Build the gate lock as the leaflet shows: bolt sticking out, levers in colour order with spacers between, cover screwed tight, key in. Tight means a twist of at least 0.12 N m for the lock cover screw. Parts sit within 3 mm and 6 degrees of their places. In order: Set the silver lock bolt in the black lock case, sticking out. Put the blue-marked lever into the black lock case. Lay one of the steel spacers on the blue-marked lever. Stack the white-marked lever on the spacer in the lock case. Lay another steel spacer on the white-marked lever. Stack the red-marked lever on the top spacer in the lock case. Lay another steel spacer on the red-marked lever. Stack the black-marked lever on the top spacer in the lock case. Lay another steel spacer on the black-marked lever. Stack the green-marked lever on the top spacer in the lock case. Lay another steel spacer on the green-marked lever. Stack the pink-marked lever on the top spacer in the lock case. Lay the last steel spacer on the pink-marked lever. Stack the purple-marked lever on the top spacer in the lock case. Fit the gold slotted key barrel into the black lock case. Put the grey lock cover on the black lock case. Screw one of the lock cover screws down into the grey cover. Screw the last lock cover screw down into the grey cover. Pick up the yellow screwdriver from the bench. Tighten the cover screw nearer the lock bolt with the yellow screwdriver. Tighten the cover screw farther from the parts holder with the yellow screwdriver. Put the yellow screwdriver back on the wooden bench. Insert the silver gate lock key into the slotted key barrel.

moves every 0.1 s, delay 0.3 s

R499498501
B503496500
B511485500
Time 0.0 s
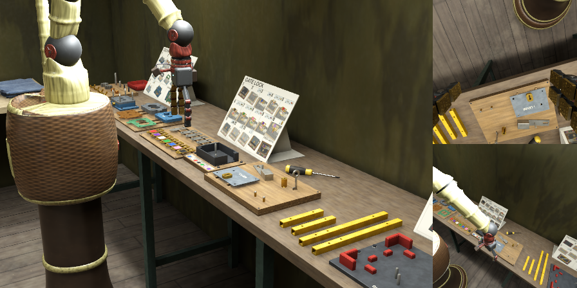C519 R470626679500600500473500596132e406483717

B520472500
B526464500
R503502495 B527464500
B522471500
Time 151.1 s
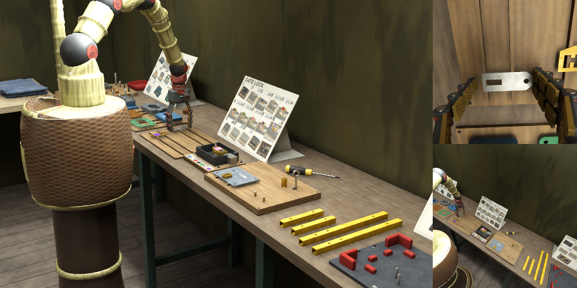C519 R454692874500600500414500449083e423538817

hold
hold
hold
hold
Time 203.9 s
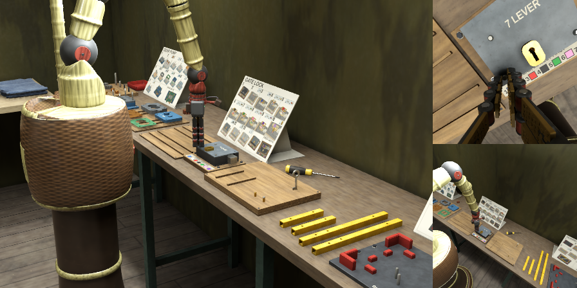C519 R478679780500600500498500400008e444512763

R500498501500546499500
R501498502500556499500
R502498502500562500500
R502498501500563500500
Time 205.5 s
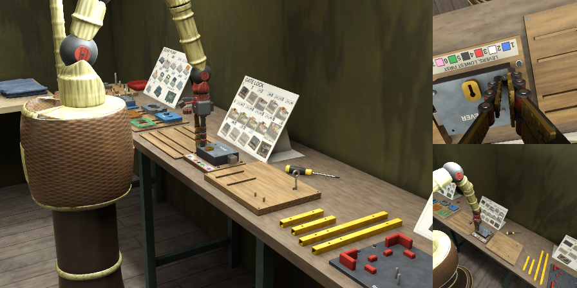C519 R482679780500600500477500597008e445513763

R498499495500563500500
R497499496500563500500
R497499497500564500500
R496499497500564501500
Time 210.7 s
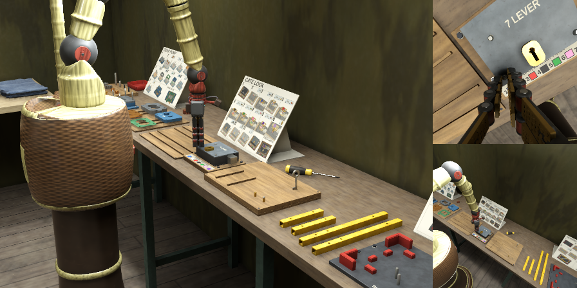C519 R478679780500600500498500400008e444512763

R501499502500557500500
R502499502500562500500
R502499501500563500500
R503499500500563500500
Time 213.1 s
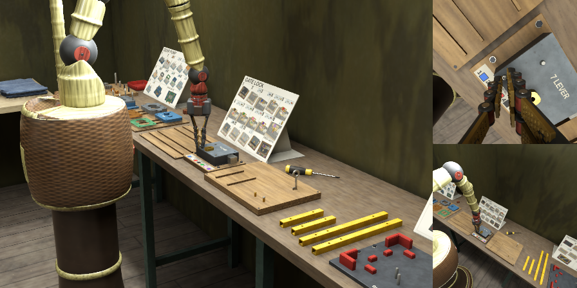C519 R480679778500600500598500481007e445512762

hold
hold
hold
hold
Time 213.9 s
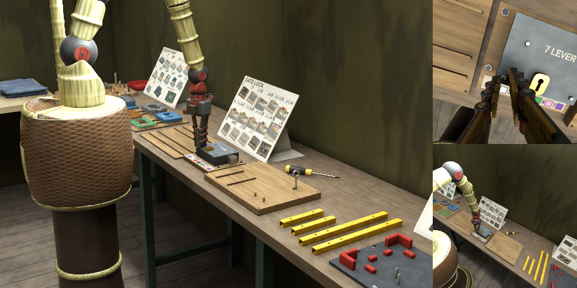C519 R479679778500600500578500437015e445512762

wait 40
R499500499500497500500
R499499499500486500500
R500497498500472500500
R501497498500455500500
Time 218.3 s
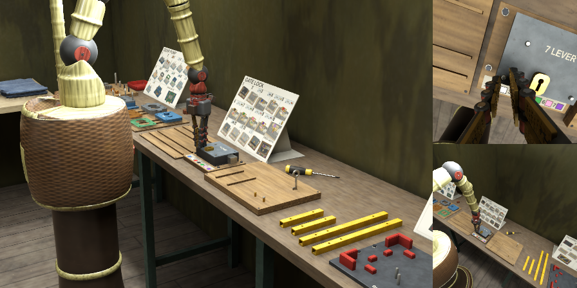C519 R479679778500600500579500438015e445512762

R503497498500444500500
R503498498500438500500
R503498499500437500500
R502499500500436500500
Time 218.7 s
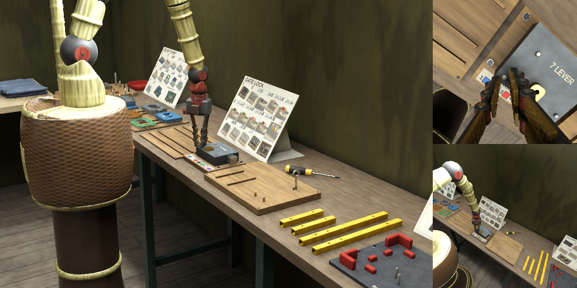C519 R480679778500600500599500489015e445512762

R502499502500436500500
R502499502500437501500
R502498502500437500500
R500498502500437500500
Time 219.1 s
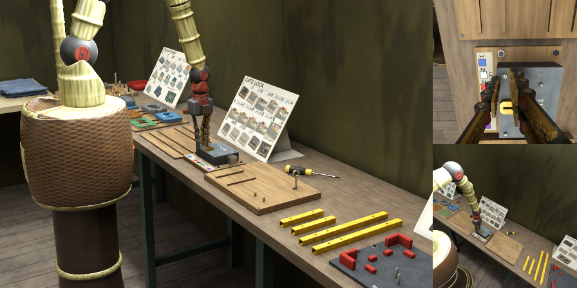C519 R481679779500600500571500570015e445512762

R499498503501437500500
R498498503500437500500
R498499502500437500500
R497499501500436500500
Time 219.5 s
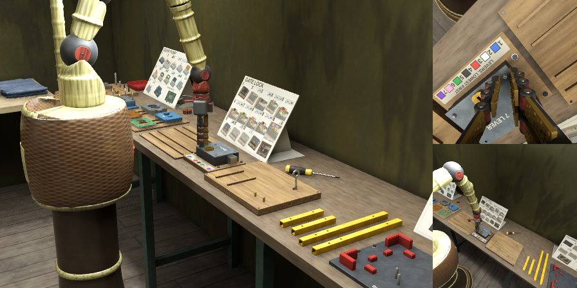C519 R482679780500600500491500600015e446512763

R497499501500436500500
R496498501500437500500
R496498500500437500500
R496498499500437500500
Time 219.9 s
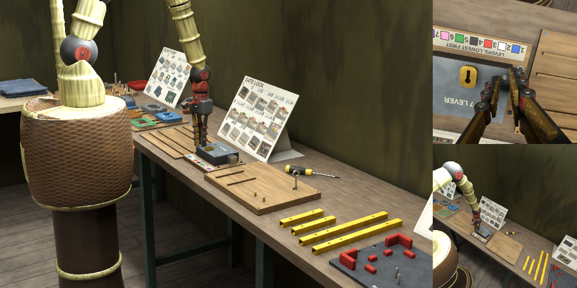C519 R481679781500600500417500556015e445512764

R496498498501437500500
R495499498500437500500
R496499497500437500500
R496499496500436500500
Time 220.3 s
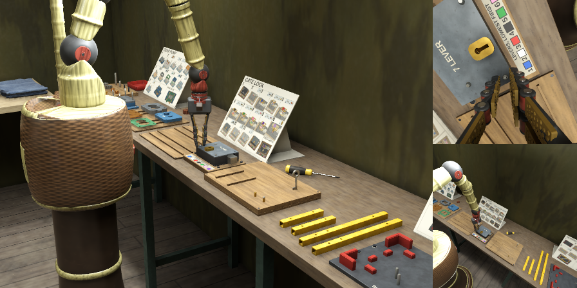C519 R480679781500600500404500471015e445512764

R497498495500438500500
R498499496500448500500
R499500497500461500485
R500500498500477500500
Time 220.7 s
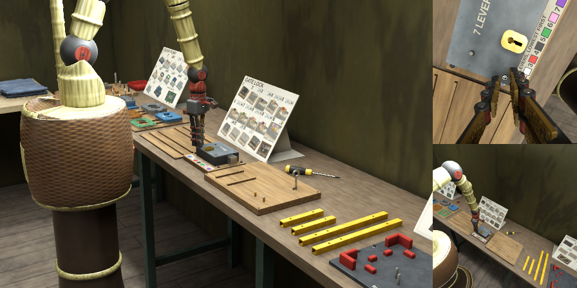C519 R478679780500600500461500408015e444511764

R499500498
hold
hold
hold
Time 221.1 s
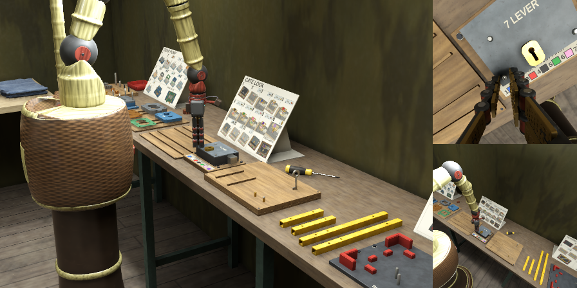C519 R479679780500600500498500400015e444512764

hold
hold
hold
R500499499500514500500
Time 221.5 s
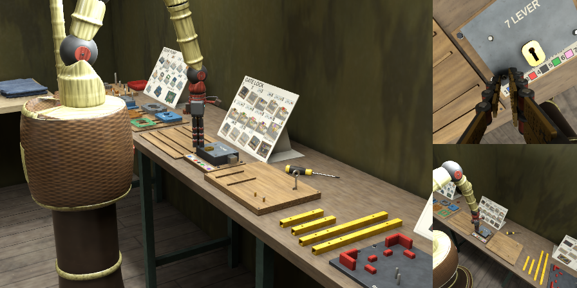C519 R478679780500600500498500400009e445512764

R500499500500529500500
R500499501500546500500
R501499502500556500500
R502499501500562500500
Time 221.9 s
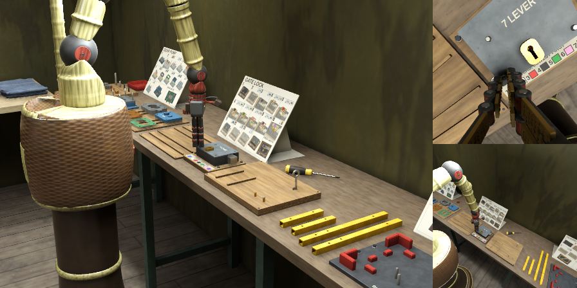C519 R478679780500600500480500402007e445512764

R502499501500563500500
R503499500500564500500
R503499500500564500500
R503499499500564499500
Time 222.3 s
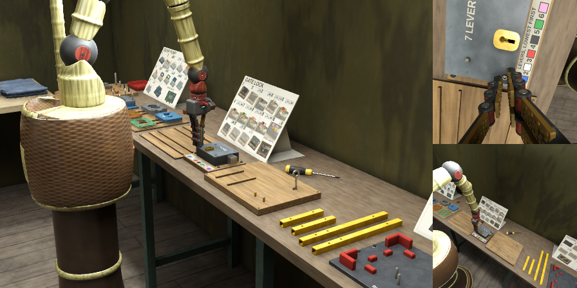C519 R479679781500600500414500448007e445512764

R503499498500563499500
R503499497500563500500
R503499496500563500500
R502499496500564500500
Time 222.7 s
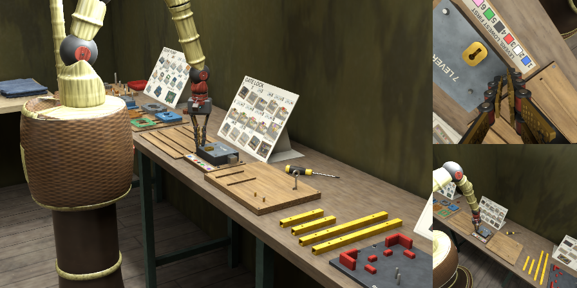C519 R481679782500600500406500534007e445513764

R502499495500564500500
R501499495500564500500
R500499495499563500500
R499499495499563500500
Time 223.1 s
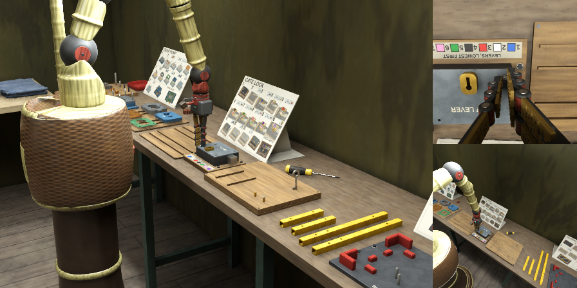C519 R482679781500600500457500590007e446513763

R498499495500563500500
R498499495500564500500
R497499496500563500500
R497499497500563500500
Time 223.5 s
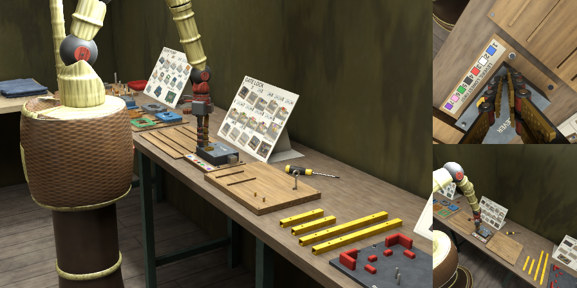C519 R482679779500600500552500586007e446512762

R496499497500563500500
R496499498500564500500
R496499499500562500500
R497499500500553500500
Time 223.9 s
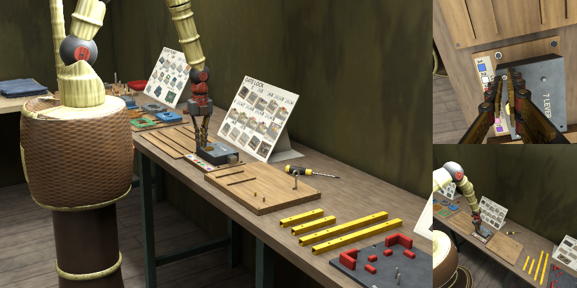C519 R480679778500600500599500514007e446512762

R498499500500540500510
R499499499500523500508
hold
hold
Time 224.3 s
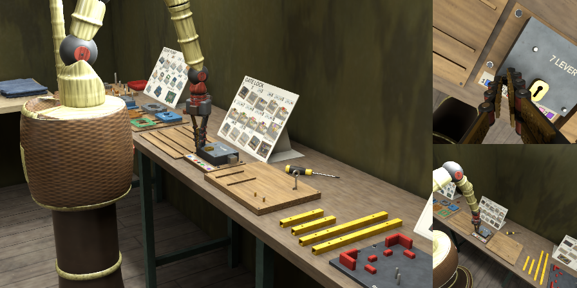C519 R479679778500600500583500444007e445512762

hold
R499500499
R499500499500497500500
R499499499500486500500
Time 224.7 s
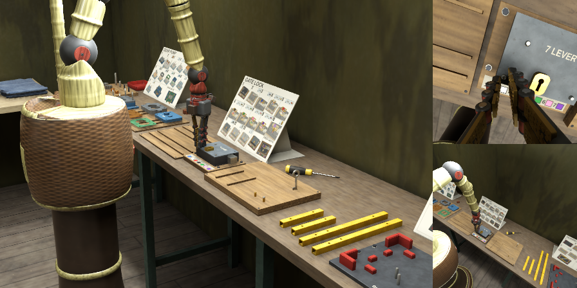C519 R479679778500600500578500437015e445512762

R500497498500472500500
R502497498500455500500
R503497498500443500500
R503498499500438500500
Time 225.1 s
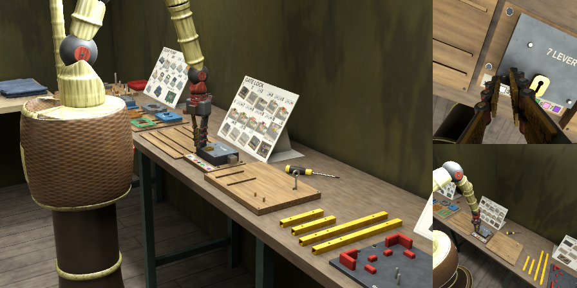C519 R479679778500600500585500447015e445512762

R502499500500437500500
R502499501500437500500
R502498501500436500500
R502498501501437500500
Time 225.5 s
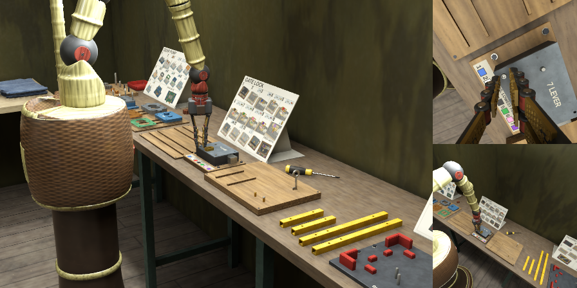C519 R481679778500600500595500533015e445512762

R501499502500437500500
R500499502500437500500
R499498503500436500500
R499498502500437500500
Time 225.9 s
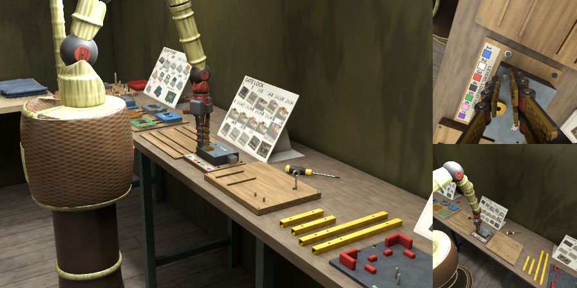C519 R482679779500600500535500594015e446512763

R498498502500437500500
R497498502500437500500
R497498501500437500500
R496499501500437500500
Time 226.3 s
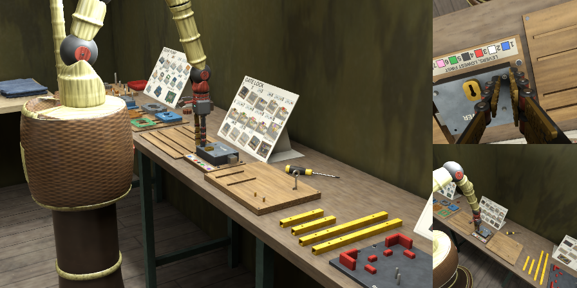C519 R482679781500600500449500586015e445512764

R496499500500436500500
R495499499500436500500
R496498498500437500500
R495498497500437500500
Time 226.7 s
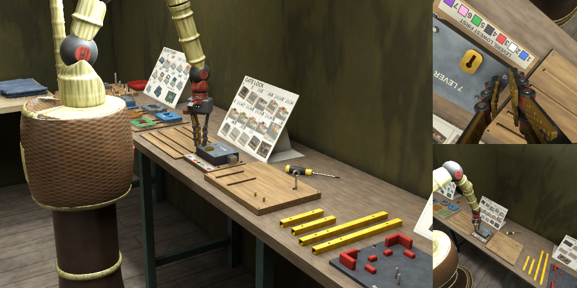C519 R480679782500600500401500515015e445512764

R496498497500437500500
R496499496500437500500
R498499496500438500500
R498499496500447500500
